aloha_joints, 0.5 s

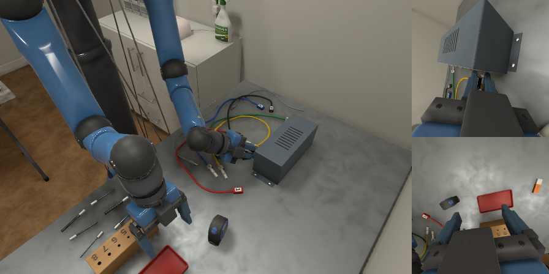R joints 11 31 94 0 -112 -6, 618 -316 989, 22 -4 -98, -7 -100 2, 94. L joints -34 20 68 -57 -88 20, 583 104 852, 48 68 -55, -3 -61 -79, 17. Torso joints 685. Base. Camera 868 -449 1553, -47 52 -71, 77 63 -5
[-0.588, 0.352, 1.188, -0.988, -1.532, 0.345, 0.18, 0.185, 0.535, 1.643, 0.001, -1.956, -0.113, 1.00, 0.685, 0.000, 0.000, 0.000]

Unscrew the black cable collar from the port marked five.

[-0.315, 0.193, 1.642, -0.224, -1.406, 0.222, 0.12, 0.185, 0.536, 1.640, 0.001, -1.955, -0.113, 1.00, 0.685, 0.000, 0.000, 0.000]
